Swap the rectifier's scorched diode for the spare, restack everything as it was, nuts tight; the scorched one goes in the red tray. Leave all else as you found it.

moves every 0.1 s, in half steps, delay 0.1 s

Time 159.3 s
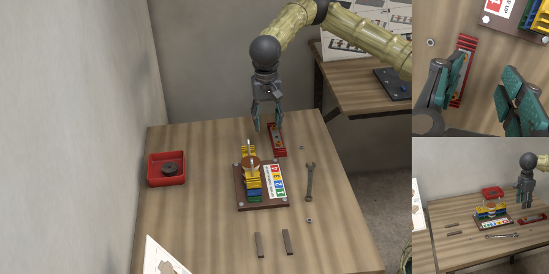C533 R522707578499600500400499496052e573662683

R532548552
R524536536
R513520519
hold
R502500499
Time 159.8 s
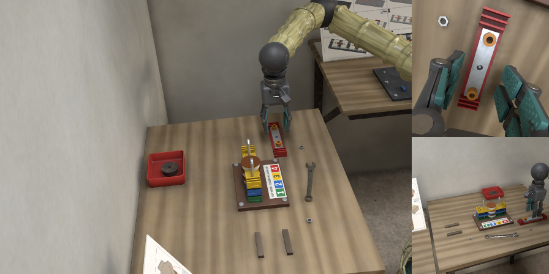C533 R528717589500600499400500497052e582670695

hold
hold
R500512500
R502528499
R502540499
R500542500e496520501
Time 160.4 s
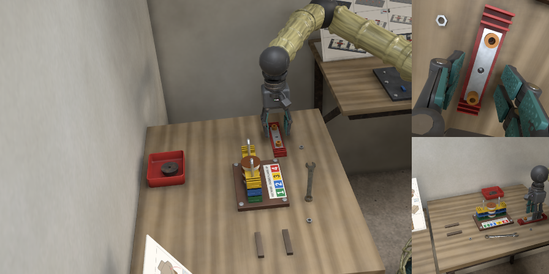C533 R528721589500600500400500497052e582671695

R499534498
R499526498
R502512499
hold
hold
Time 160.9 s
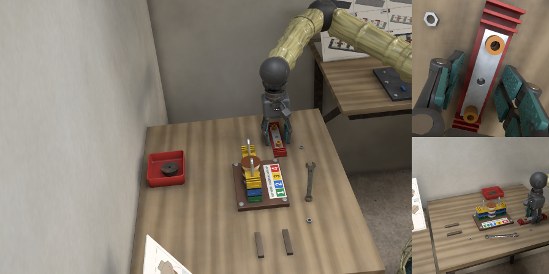C533 R528728589500600500400500497052e582674696

hold
R499498498500500500460
R499498498500500500460
R500500500501500502460
R502500499501500502490
R502500499502500499490
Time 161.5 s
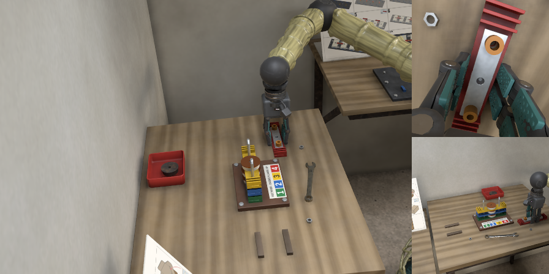C533 R528728589500600500400500497038e582674696

R500500500502500499490
hold
hold
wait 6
R500490500
R499474498
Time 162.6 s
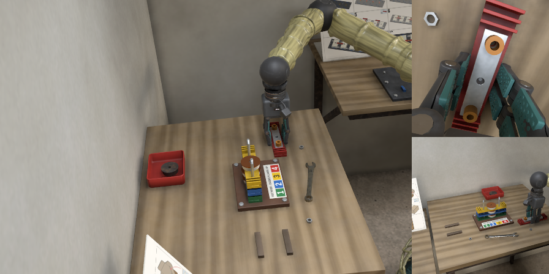C533 R528728589500600500400500497038e582674696

R497454486
R492438471
R482432458e470468464
R479430450
R478432446
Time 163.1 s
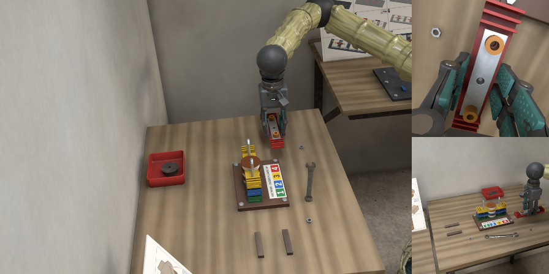C533 R525714582500600500400500497038e578668691

R478428446
R478430446
R478430446e470464447
R477436443
R475442439
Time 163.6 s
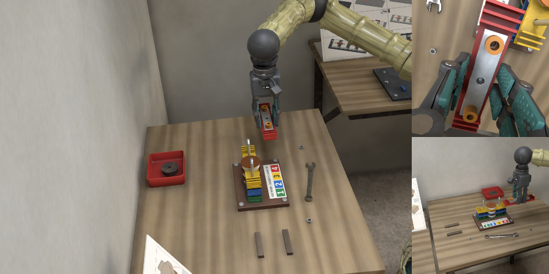C533 R519696568500600500400500497038e570656676

R472460429
R467478423e464478430
R464492419e460488427
R465500421
R469506426498498501500
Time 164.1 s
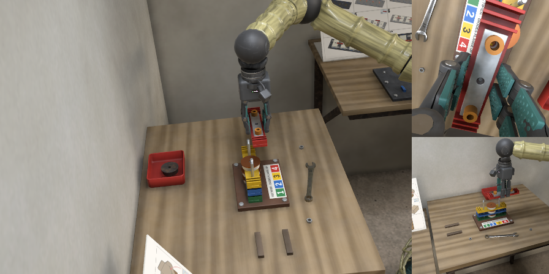C533 R510689548500600501400500497038e560649657

R474510435
R483514459
R493516481
R498510494
hold
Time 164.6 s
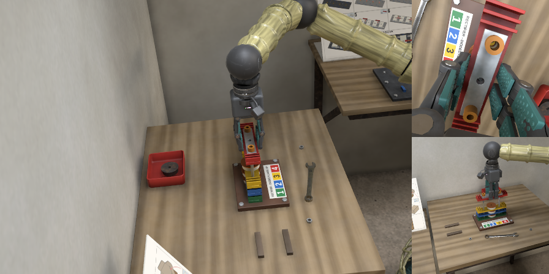C533 R505693536500600500400500497038e554647644

hold
hold
hold
hold
R502500499
R502504499500502500500e496508501
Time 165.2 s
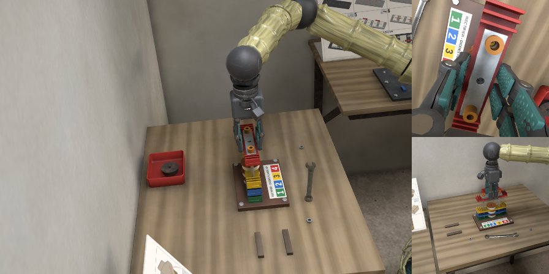C533 R504693536500600500400500496038e554648644

R499506498
R499508498
R502508499
R502508499
R502508499
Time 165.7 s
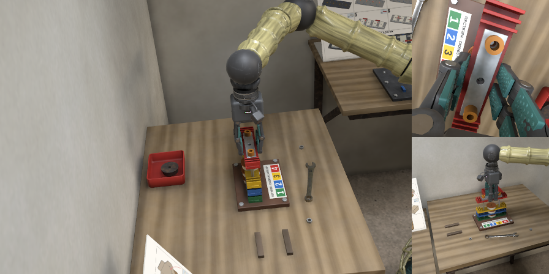C533 R504696536500600500400500497038e553649645

R502508499
R502508499
R500506500
R500506500
R500504500
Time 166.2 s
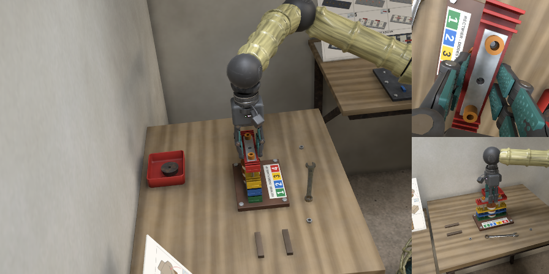C533 R504699536500600500400500497038e553650645

R502502499
R502502499
R502504499
R500504500
R500504500
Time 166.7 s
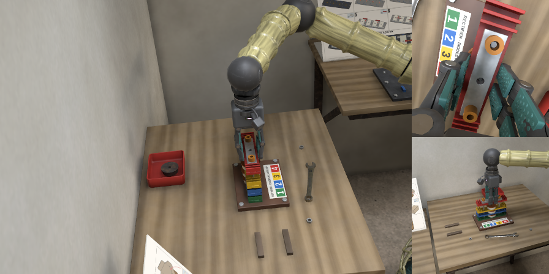C533 R505701536500600500400500497038e553651645

R501506497
R501508497e496510501
R500508500
R500508500
R502508499
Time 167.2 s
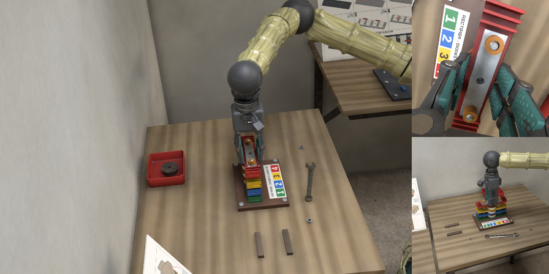C533 R504703536500600500400500497038e552652645

R502508499
R502508499
R500506500
hold
R500498500
hold
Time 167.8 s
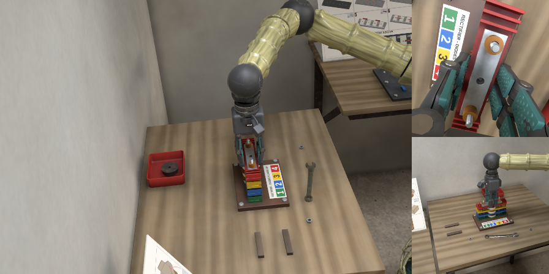C533 R504705536500600500400500497038e552653645

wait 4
R502498499500500500512
R502500499
hold
hold
hold
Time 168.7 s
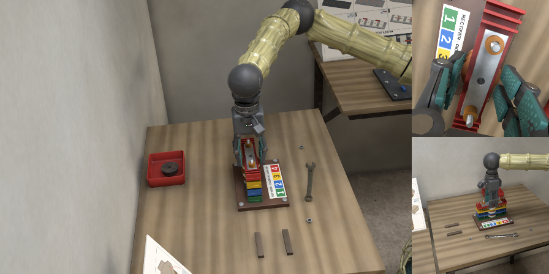C533 R505705536500600500400500497050e552653646

R500490500
R500474500
R502456499
R501444497
R505444492500496500500e505480490
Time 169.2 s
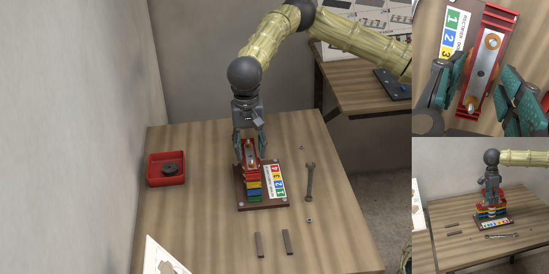C533 R505699536500600500400500497050e553650645

R515454482500488500500e501486485
R531472463501480502500e497484475
R552488438501472502500e491488463
R565502423502466499500e485494452
R568514419502462499500e483498449
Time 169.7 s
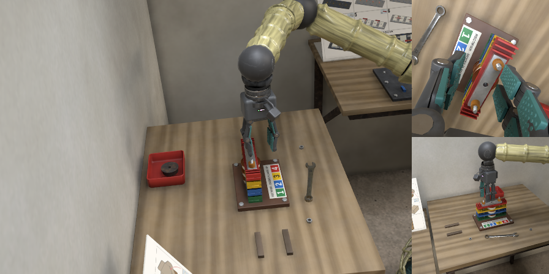C533 R513690526500600500402500480050e553646639

R564532425500462500500e482506451
R557556434499462498500e478520459
R549574442499462498500e475530462
R546582445498464501500e475534462
R545580447500466500500e475538462
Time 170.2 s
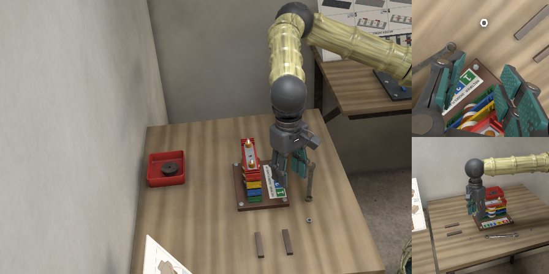C533 R529704507500600501416500446050e548649626

R542574451500466500500
R534562460499472498500
R525542474499482498500
R514520486498490501500
hold
